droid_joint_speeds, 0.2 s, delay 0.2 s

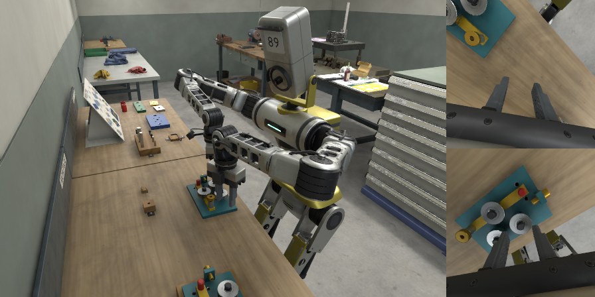R joints 115 41 -108 135 -78 76 -60, 291 -122 104, 1 0 -100, -49 -87 0, 40. L joints 103 36 -94 117 102 -89 -78, 361 99 129, 0 0 -100, -36 93 0, 40. Torso joints 377. Base. Camera 745 778 690, -43 -78 -44, -87 49 0

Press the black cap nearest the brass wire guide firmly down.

[0.20, 0.84, -0.04, -0.02, 0.09, 0.41, -0.78, 0.64, 0.00, 0.00, 0.00, 0.00, 0.00, 0.00, -0.01, 0.64, -0.001, 0.000, 0.000, 0.00]
